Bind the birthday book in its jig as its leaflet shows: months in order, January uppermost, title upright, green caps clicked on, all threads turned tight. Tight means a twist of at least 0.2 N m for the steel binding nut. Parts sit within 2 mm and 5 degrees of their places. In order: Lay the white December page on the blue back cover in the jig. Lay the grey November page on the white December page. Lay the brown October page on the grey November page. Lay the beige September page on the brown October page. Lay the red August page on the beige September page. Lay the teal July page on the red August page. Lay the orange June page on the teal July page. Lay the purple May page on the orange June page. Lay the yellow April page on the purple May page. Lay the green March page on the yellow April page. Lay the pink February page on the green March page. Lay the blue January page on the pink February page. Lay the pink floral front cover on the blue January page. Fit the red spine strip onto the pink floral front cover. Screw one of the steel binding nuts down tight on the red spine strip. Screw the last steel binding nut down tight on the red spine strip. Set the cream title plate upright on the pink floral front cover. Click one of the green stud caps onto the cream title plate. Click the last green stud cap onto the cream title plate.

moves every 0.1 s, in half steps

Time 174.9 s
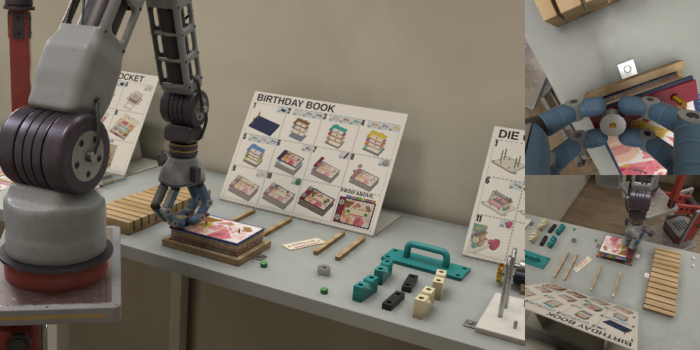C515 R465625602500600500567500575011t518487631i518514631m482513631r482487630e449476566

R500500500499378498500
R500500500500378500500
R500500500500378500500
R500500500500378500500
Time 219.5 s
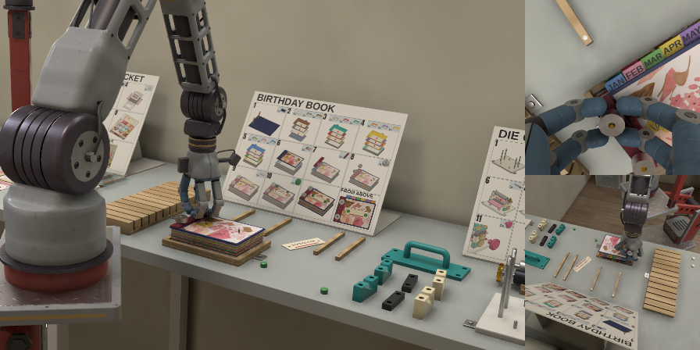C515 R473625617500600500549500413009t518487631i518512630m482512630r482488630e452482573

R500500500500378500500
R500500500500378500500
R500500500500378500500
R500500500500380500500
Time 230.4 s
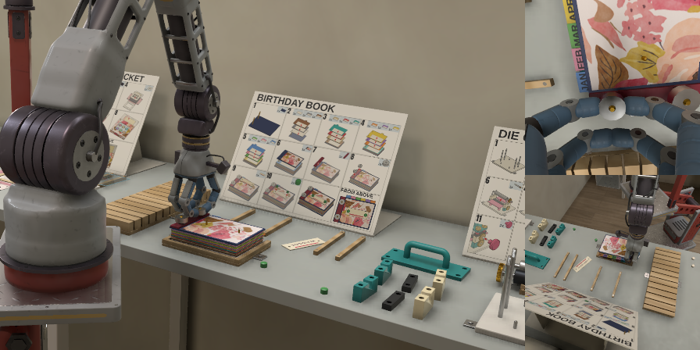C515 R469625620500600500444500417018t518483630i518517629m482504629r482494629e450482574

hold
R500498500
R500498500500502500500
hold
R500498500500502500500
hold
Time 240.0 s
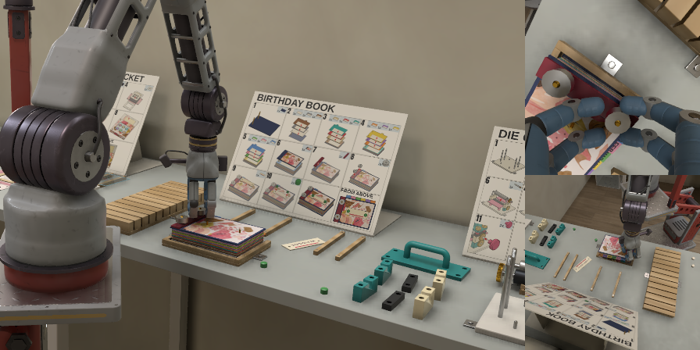C515 R474624616500600500486500599014t518485631i518515631m482515631r482485630e453481572

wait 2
R497500507t500496500i500503500m500504500r500496501
R495498511500496500500t500493500i500507500m500508500r500493501
R497498507500494500500t500492500i500508500m500509500r500492500
R501498502500492500500m500506500
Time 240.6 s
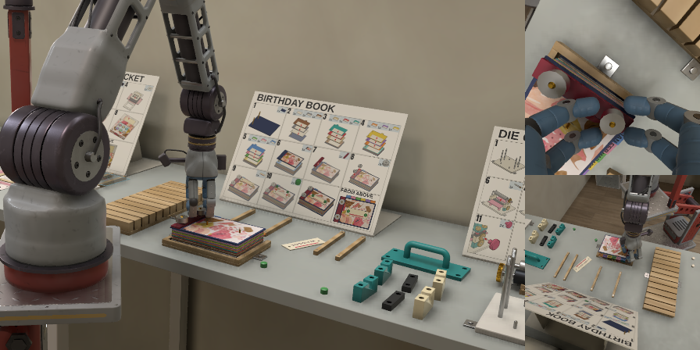C515 R473624617500600500484500599023t518480631i518519631m482519631r482481631e452481572

R507500503500488500500
R513500505500486500500
R519502507500486500500
R521502505500486500500
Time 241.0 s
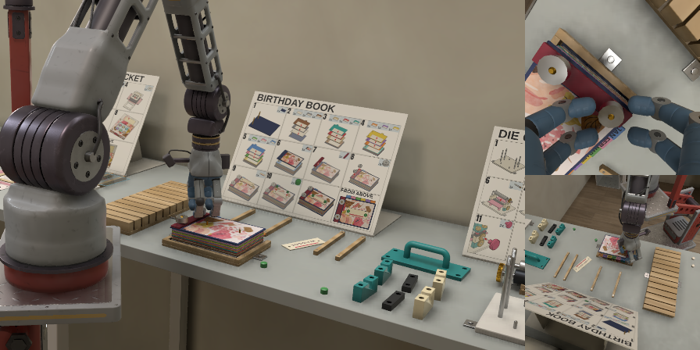C515 R475624618500600500474500597031t518476631i518523631m482523631r482477630e453482573

R514504503
hold
hold
hold
R501500502t500505500i500496500m500496500r500503500
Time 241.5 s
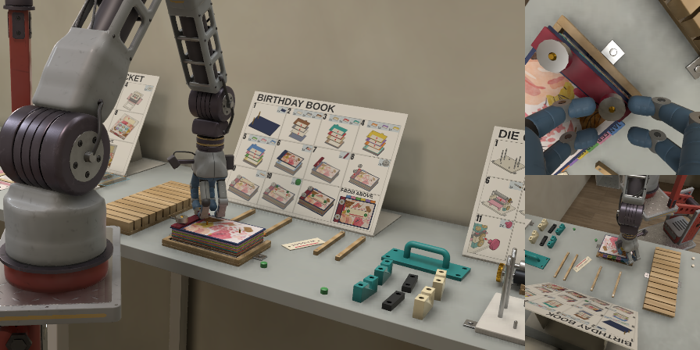C515 R477624619500600500471500596031t518477631i518523631m482523631r482477630e454483573

R504500502t500507500i500495500m500495500r500505500
Ri500495500m500495500
Rt500499500i500495500m500495500r500505500
R500500500i500499500m500495500r500505501
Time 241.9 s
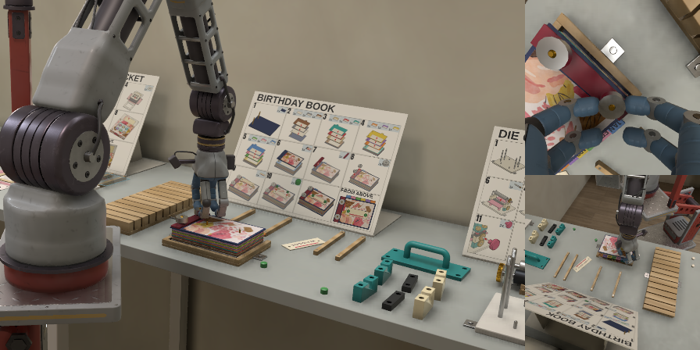C515 R478624619500600500471500596023t518480631i518519631m482517631r482482630e455483573

Rm500495500r500505500
R500500500500502500500i500500499m500495500r500505500
Rm500495500r500505500
R500500500500502500500m500495500r500505500
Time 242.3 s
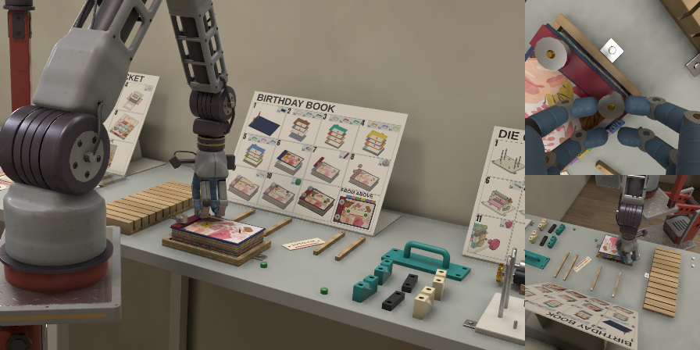C515 R478624619500600500472500596024t518479631i518519631m482512631r482488631e455483573

Rm500495500r500505500
Rm500495500r500505500
R501500497500502500500m500495500r500505500
Rt500506498i500494498m500495497r500505497
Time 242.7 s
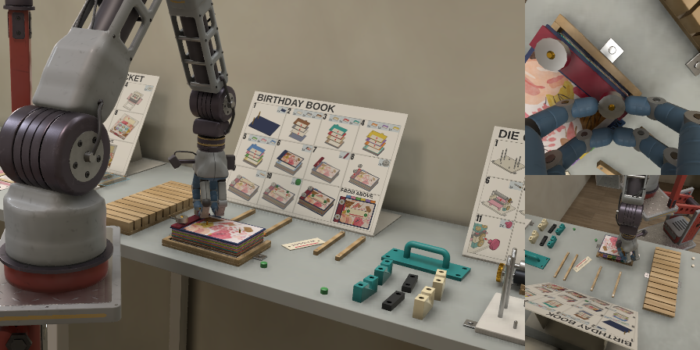C515 R478624618500600500473500596024t518479631i518519631m482507631r482493631e455483573

R500500500500506500500t500514494i500483491m500485489r500515489
R501500497500524500500t500520489i500473483m500477480r500523480
R501500494500540500500t500520488i500472480m500475479r500525479
R501500494500532500500t500520487i500471480m500474478r500526478
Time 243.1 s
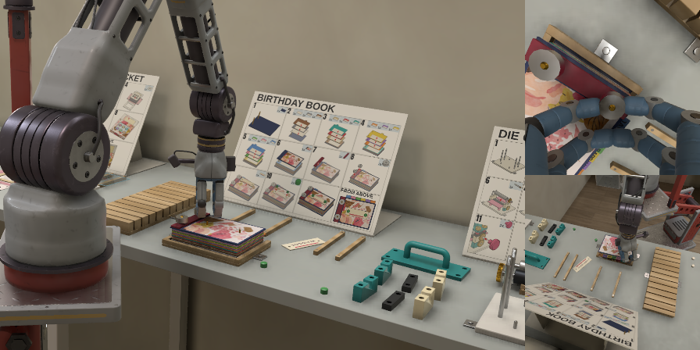C515 R478624618500600500491500600017t517484630i518517630m482505629r482495629e455482573

Rm500475480r500525480
hold
Ri500471481
R500498500500504500500
R501498497500520500500
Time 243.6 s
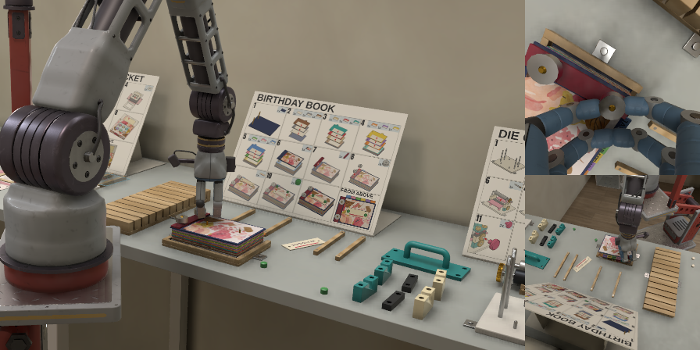C515 R478624617500600500494500600017t516484630i518517630m482505629r482495629e455482573

R499500496500534500500
R501500497501528502500
hold
R500500500500504500500
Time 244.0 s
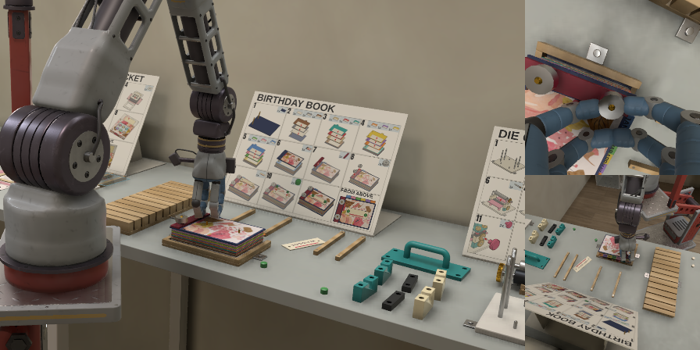C515 R478624617500600500511500599017t516483630i518517630m482505629r482495629e455482572

hold
hold
R501500497500518500500
R499500496500530500500
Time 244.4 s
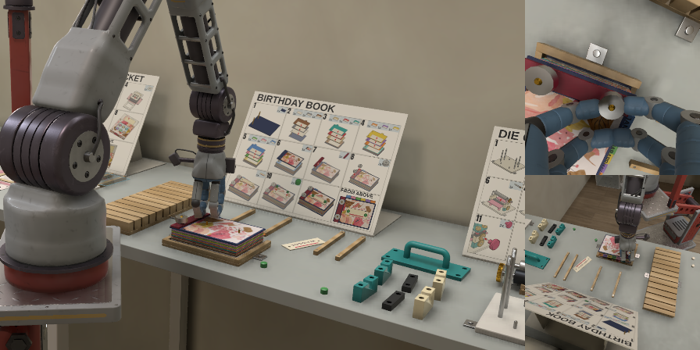C515 R478624617500600500515500599017t516483630i518517630m482505629r482495629e455482572

R499500496500524500500t502520487i499472481
Ri499472481
R500500500i498472481
Ri498471481
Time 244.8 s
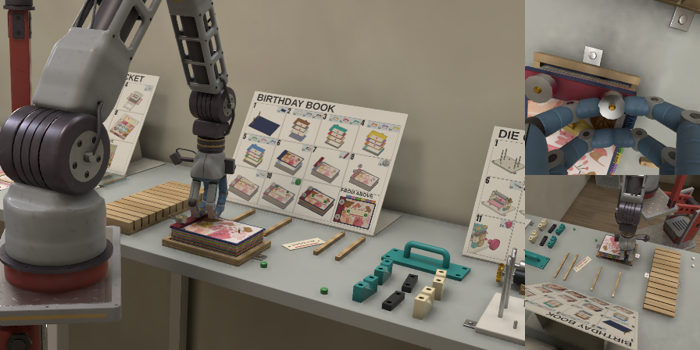C515 R478624616500600500524500597018t517484631i518517630m482505629r482495629e455482572

Rt501516490i499477487m500480485r500520486
R501500502500500500500t501506497i499491497m500492496r500508496
R501500502500496500500t500500499i500499500m500499500r500501500
R499502503500492500500t500500499i500500499m500501500r500499500
R499502503500492500500t500500499i500500499
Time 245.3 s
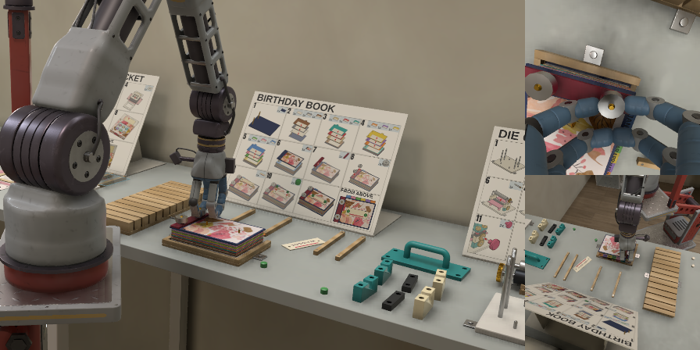C515 R478624616500600500521500598021t518482631i518518631m482506630r482494630e455482572

R500500500500494500500t500500499i500500499m500500499r500500499
R500498500500496500500t500498500i500502500m500502499r500498499
R500496500500496500500t500494500i500506500m500508500r500492500
R501492502500496500500t500490501i500510500m500514501r500486501
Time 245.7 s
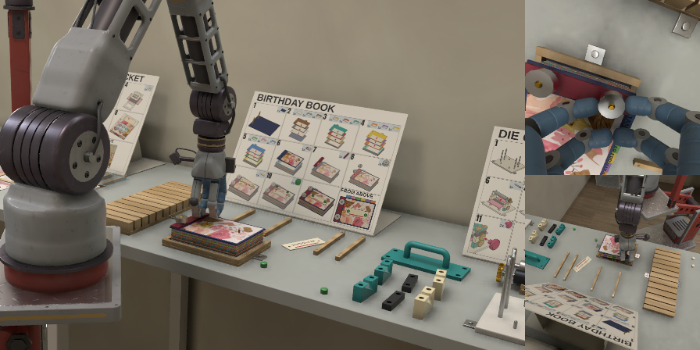C515 R478624617500600500516500599026t517479631i518521630m482509629r482491629e455482572

R500486500t501493501i500507500m500514501r500486501
R500480500t501498500i500502500
R500472500t501503499i500498500m500505500
R497470495500502500500t500504499i500497500
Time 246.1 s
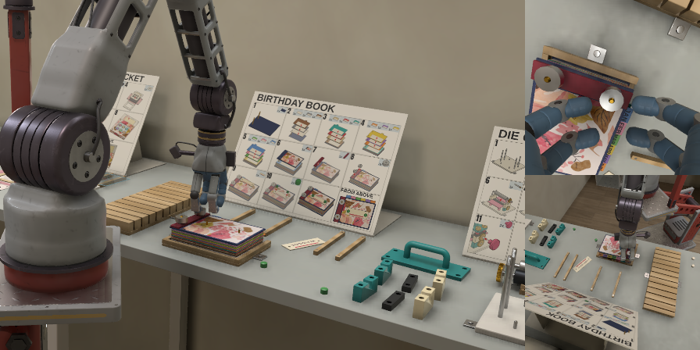C515 R478620617500600500515500599037t518473631i518526631m482522631r482478630e454480569

R476480461500520500500i500497500
R458494427500536500500m500501500
R456506424500538500500
R466514443500530500500
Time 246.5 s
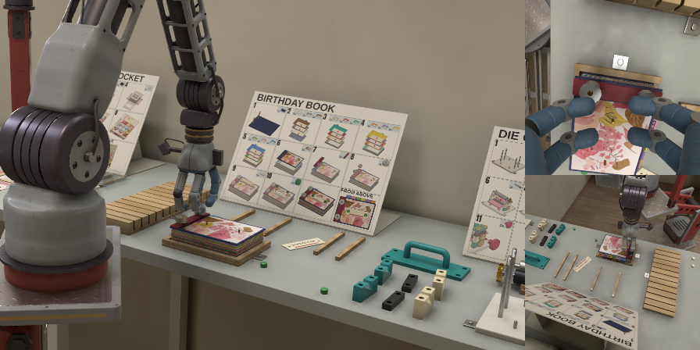C515 R471618605500600500535500594032t518476631i518524630m482523631r482477630e449474562

R480522467500516500500
R494526487
R499526498
R500520500
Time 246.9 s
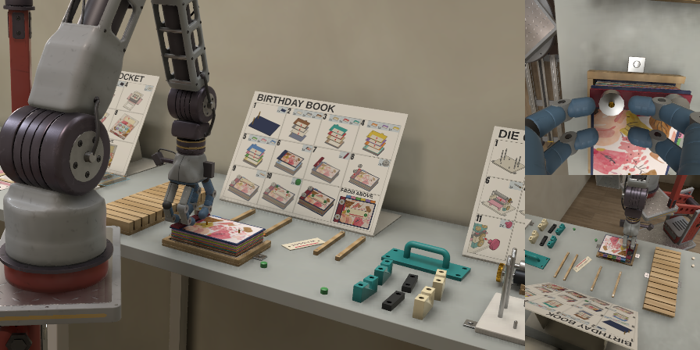C515 R469623601500600500542500591032t518476631i518523630m482524631r482477630e450475564

R500512500
hold
hold
hold
R502500499t500503500i500497500m500496500r500503500
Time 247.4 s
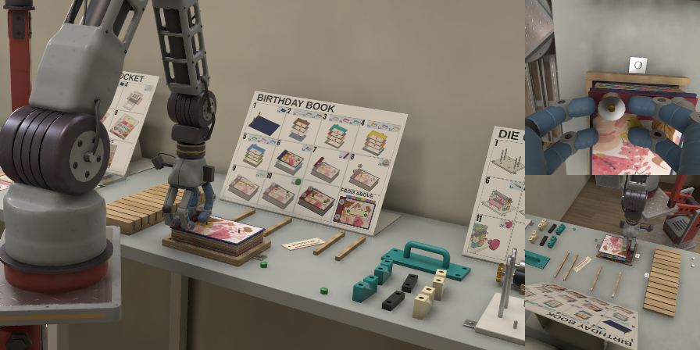C515 R469624601500600500541500591031t518476631i518523630m482524631r482477630e451476565

Rt500505500i500495500m500495500r500505500
R502500499500502500500m500495500
Rt500504500i500495500m500495500r500505500
Ri500495500m500495500r500505500
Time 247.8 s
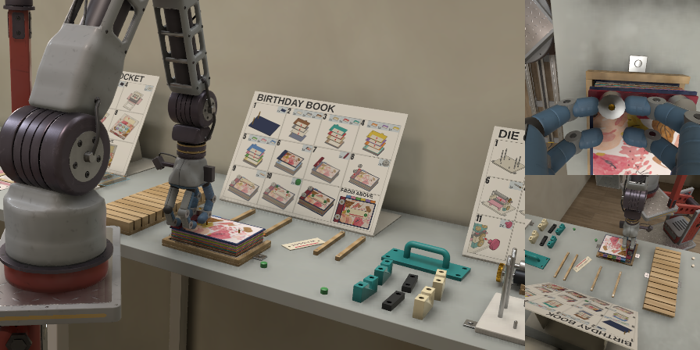C515 R469624601500600500542500591022t518481631i518519631m482518631r482483630e451476565

Rt500498499i500499500m500495500r500505500
R499500498500502500500t500497499i500501500m500495500r500505500
Rm500495500r500505500
Rm500495500r500505500
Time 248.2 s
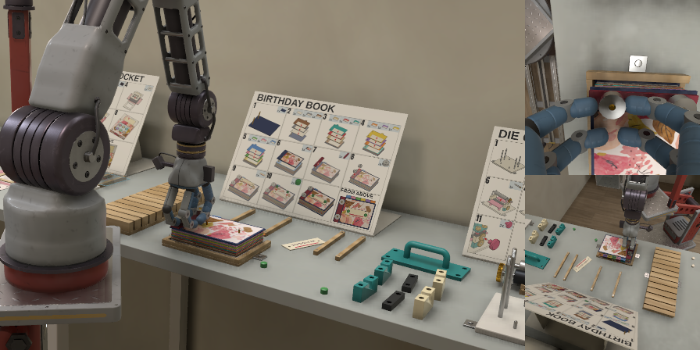C515 R469624600500600500543500590025t518478630i518520631m482512631r482488630e451476565

R500500500500502500500m500495500r500505500
Rm500495500r500505500
Rm500495500r500505500
R500500500500502500500t500506499i500494498m500496498r500504498
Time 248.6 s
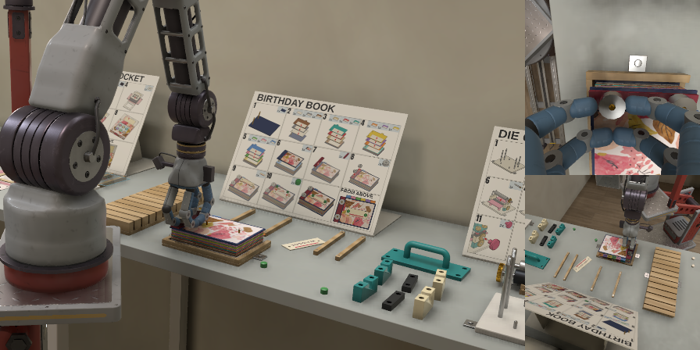C515 R469624600500600500544500590026t518478630i518520631m482507631r482493631e451476565

R500500500500508500500t500514495i500482491m500485490r500514490
R497500495500532500500t500520489i500473482m500477480r500523480
R494500492500554500500t500520488i500472480m500475478r500525479
R497500495500542500500t501520488i500471480m500474479r500525480
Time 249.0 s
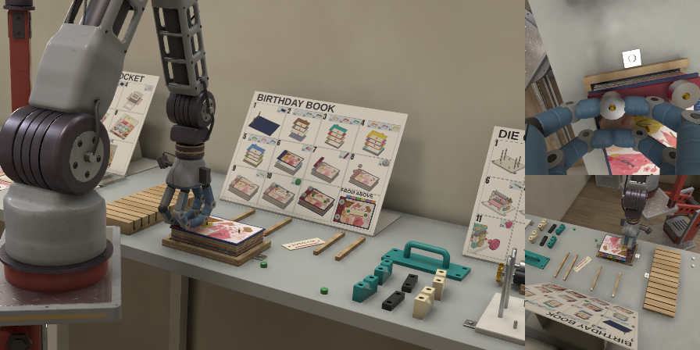C515 R468624600500600500562500578018t517484629i518517630m482505629r482495629e451476565

hold
R500500500500504500500
Rm500475479
hold
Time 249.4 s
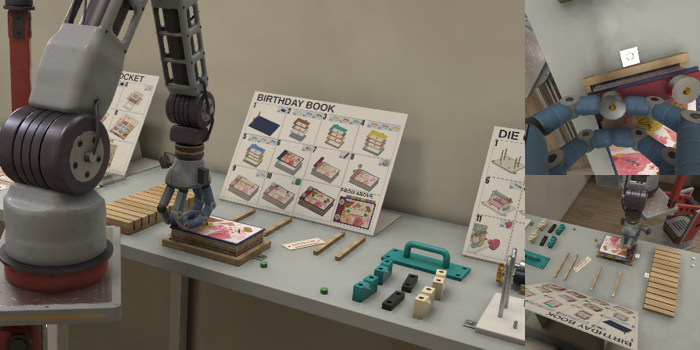C515 R468624599500600500567500574017t520484629i518517630m482505629r482495629e451476565

R498498501500506500500
R496498498501528502500
R495498496501548502500
R496498498500540500500
